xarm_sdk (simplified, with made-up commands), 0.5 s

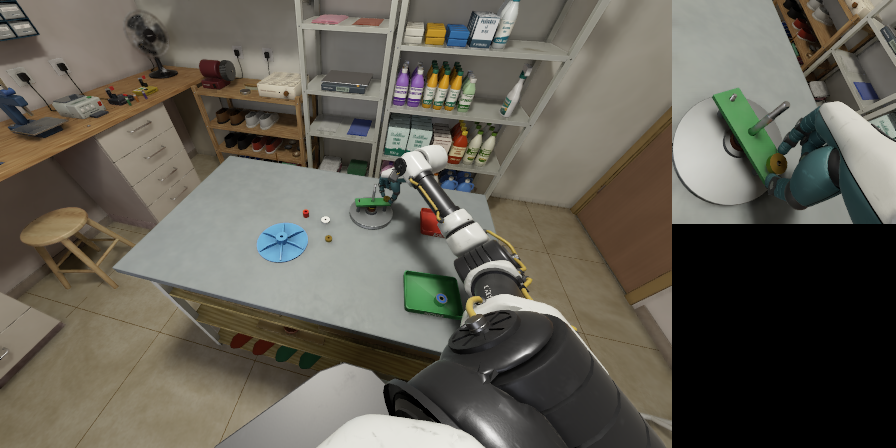R 512 -556 922, 0 -1 -100, 100 -2 0, 14, tips 16 26 124, 16 66 125, 7 44 64, -10 41 57, -22 41 51. Base. Head -33 45. Camera 74 -51 1460, 57 -38 -73, -54 -84 1
arm.set_servo_cartesian([511.5, -555.8, 921.8, -179.8, 0.3, 88.8])
arm.set_gripper_position(124)
arm.move_thumb(15.9, 26.3, 124.4)
arm.move_index(15.8, 66.4, 124.8)
arm.move_middle(6.8, 44.2, 63.5)
arm.move_ring(-9.8, 40.7, 57.3)
arm.move_little(-21.8, 41.5, 51.2)
base.move(0.0, 0.0, 0.0)
head.move(-33.0, 44.9)

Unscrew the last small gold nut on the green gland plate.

arm.set_servo_cartesian([511.6, -555.3, 921.9, -179.9, 0.1, 32.1])
arm.set_gripper_position(140)
arm.move_thumb(15.5, 24.9, 124.3)
arm.move_index(14.8, 68.4, 124.8)
arm.move_middle(6.3, 44.1, 71.2)
arm.move_ring(-9.7, 40.4, 64.9)
arm.move_little(-21.4, 39.8, 56.9)
base.move(0.0, 0.1, 0.0)
